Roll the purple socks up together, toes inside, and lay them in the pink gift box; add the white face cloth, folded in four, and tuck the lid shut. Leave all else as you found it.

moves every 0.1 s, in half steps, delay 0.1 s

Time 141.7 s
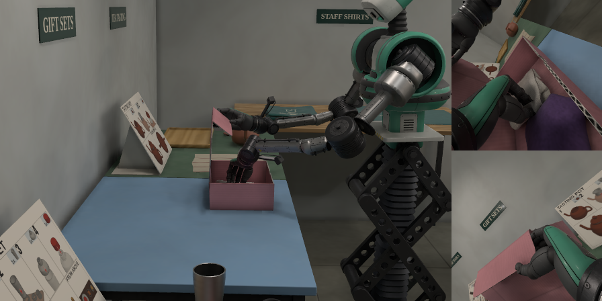C514 R500599774457498410414469542046t517517624i519584625m505572624r489572621l473579609e618602839 L514655752475596514498514401005t514470625i520451625m504449625r487453621l472451610e586593670

Rt486497498i504483499m499519501r498517501
Rt486498498i504481499m498520501r497518501
Rt486493498i504484500m498525500r497523499l500505500
Rt486487498i505489500m498533498r497529498l500508500
Rt487486498i505489501m498534498r497530497l500506500
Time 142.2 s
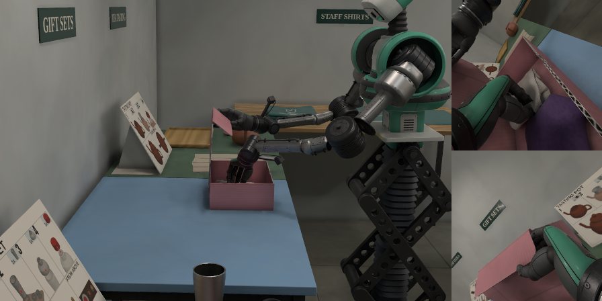C514 R500599774457498410414469541055t508512623i521579626m504584626r487584622l473582610e618602839 L514655752475596514498514401005t514470625i520451625m504449625r487453621l472451610e586593671

Rt506495501i500508500m500501499r500504499
Rt512501502i498512500m501486502l500503500
Rt511504502i498511500m501484502r501491501
R499500506502500502500t506503501m501491501r501491501 L504512499m500504498
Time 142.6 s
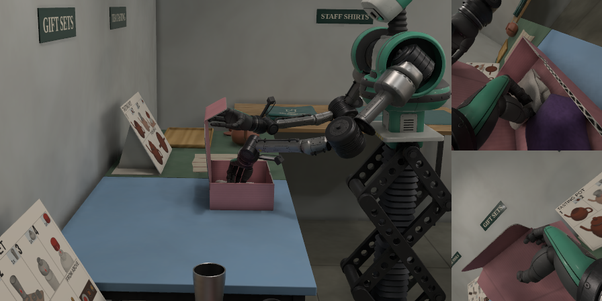C514 R500598774456499410415466542069t511504624i522583626m504593625r486597620l473589609e618602839 L514655752476596514498514401005t514470625i520451625m504449625r487453621l472451610e586593670

R503498530505502505500m500496500r501492501 L504508499t502486496i500502499m500499499r500494501l499495500
R508496556 L504504499t502496499i501490501m500490500r499485501l499488501
R512496567 L504502501t502502499i501488500m500487500r499483500l499479501
R512496569 L504498501t502504499i501482500m500486500r501489500l500485500
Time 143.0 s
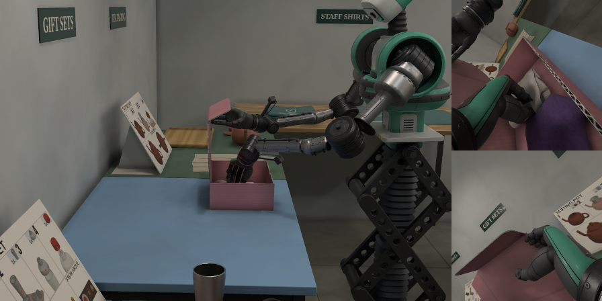C514 R501598781455500411417463542065t515506625i521586626m504587625r487588621l473590609e619601842 L514655751476596514498514401009t514470625i521447626m504444625r487443622l471443610e586593670

R514500567500500502500 L502496502i500483499r501492500l501492499
R514498569504504499500t500502500i500499500m500497500r500497500l500497500 L504486501t501500500i500489499m500499500r501499500l501501499
R515484575516516487500t500508500i500493500m500491500r500491500l500491500 L514458502t500503500i500489499m500497500r500495500l501496499
R514470579528526477500t500511500i500490500m500488500r500488500l500488500 L524428500500498498500t500508500i500488499m500492500r500491500l501491500
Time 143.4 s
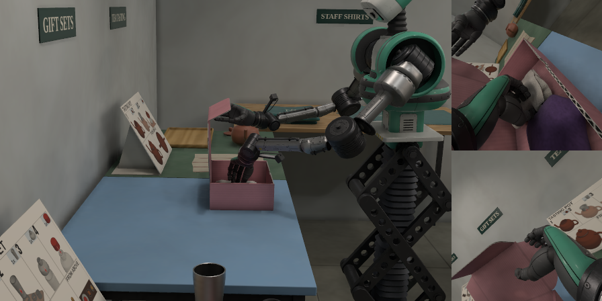C514 R503598795454502411417463543063t515507625i521586626m504585625r487586621l473587609e623595851 L515653751476596514498514401026t515473624i521430624m504434625r488434622l472432610e587593669

R507464574536528472500t500510500i500490500m500495500r500495500l500496500 L531412491499492494500i500495501m500492500l500491500
R495470564537522469500t500503500i500495500m500495500r500495500l500496500 L533410478498486486500i500501501
R479474552535514470500t500503500i500497500l500498500 L532410462498478476500
R466478540531508470500t500504499i499496499 L528412449497470470500
